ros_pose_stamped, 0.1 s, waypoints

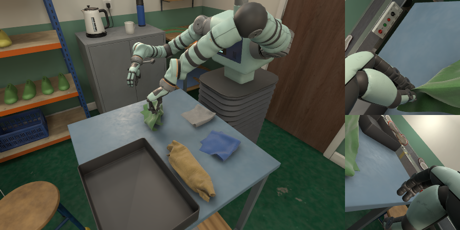R 553 -212 85, 25 23 -94, 71 62 34, 38, tips 13 14 104, 17 65 105, 4 65 105. L 574 82 98, 0 0 -100, -98 18 0, 0, tips 13 -31 105, 18 -41 105, 5 -40 105. Base. Camera 854 686 576, -41 -68 -60, -85 52 -1
right_pose: {position: {x: 0.5526, y: -0.2124, z: 0.0851}, orientation: {x: 0.407, y: 0.897, z: 0.157, w: 0.068}}
right_gripper: {position: 0.0382}
right_thumb: {thumb_x: 0.0129, thumb_y: 0.0140, thumb_z: 0.1044}
right_index: {index_x: 0.0175, index_y: 0.0650, index_z: 0.1049}
right_middle: {middle_x: 0.0036, middle_y: 0.0646, middle_z: 0.1052}
left_pose: {position: {x: 0.5743, y: 0.0816, z: 0.0977}, orientation: {x: -0.641, y: 0.767, z: 0.002, w: 0.002}}
left_gripper: {position: 0.0000}
left_thumb: {thumb_x: 0.0130, thumb_y: -0.0311, thumb_z: 0.1052}
left_index: {index_x: 0.0181, index_y: -0.0413, index_z: 0.1053}
left_middle: {middle_x: 0.0046, middle_y: -0.0404, middle_z: 0.1052}
base: {forward: 0.0000, left: 0.0000, turn_left: 0.000}

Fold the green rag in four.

right_pose: {position: {x: 0.5656, y: -0.1799, z: 0.0765}, orientation: {x: 0.353, y: 0.914, z: 0.189, w: 0.069}}
right_gripper: {position: 0.0386}
right_thumb: {thumb_x: 0.0126, thumb_y: 0.0133, thumb_z: 0.1044}
right_middle: {middle_x: 0.0039, middle_y: 0.0656, middle_z: 0.1046}
left_pose: {position: {x: 0.5736, y: 0.0810, z: 0.0987}, orientation: {x: -0.641, y: 0.767, z: 0.002, w: 0.002}}
left_thumb: {thumb_x: 0.0165, thumb_y: -0.0635, thumb_z: 0.0892}
left_index: {index_x: 0.0151, index_y: -0.0210, index_z: 0.0941}
left_middle: {middle_x: 0.0041, middle_y: -0.0310, middle_z: 0.0998}
base: {forward: 0.0000, left: 0.0001, turn_left: 0.000}
